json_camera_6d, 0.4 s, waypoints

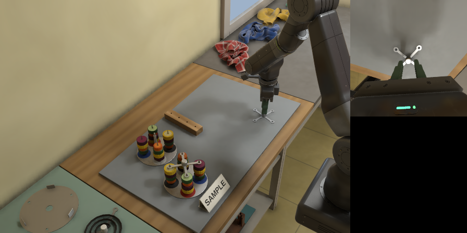R 357 -33 1480, 6 77 63, 17 -63 76, 30. Base. Camera 983, -6 -77 -63
{"arm": {"position": [0.357, -0.033, 1.480], "rotation": [-0.983, -0.065, 0.170, 0.173, -0.630, 0.757], "gripper": 0.030}, "base": [0.000, 0.000, 0.000]}

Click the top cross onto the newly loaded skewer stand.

{"arm": {"position": [0.359, -0.014, 1.494], "rotation": [-0.983, -0.065, 0.171, 0.173, -0.631, 0.756], "gripper": 0.030}, "base": [0.000, 0.000, 0.000]}
